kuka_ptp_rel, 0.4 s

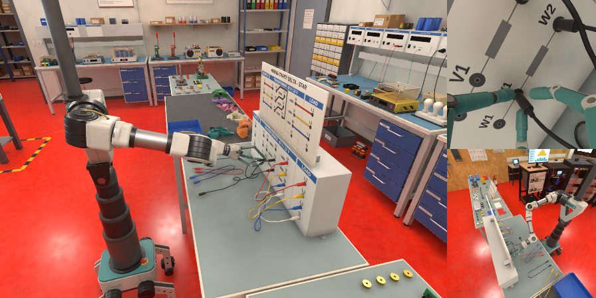R joints 79 15 -123 83 3 -69 -58, 792 4 910, 92 -7 -38, -38 3 -92, 22, tips 0 -16 200, 15 9 200, -16 10 200. Torso joints 393. Base. Camera 270 -1081 1619, 24 85 -48, 96 -28 -1

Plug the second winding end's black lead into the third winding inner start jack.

PTP_REL {A1 -7.95, A2 -2.11, A3 -0.20, A4 -8.02, A5 -15.92, A6 -7.56, A7 5.80}
GRIP(21.0)
SET_index({index_x -1.4, index_y -0.5, index_z -0.9})
SET_middle({middle_x 2.7, middle_y -2.3, middle_z -0.4})
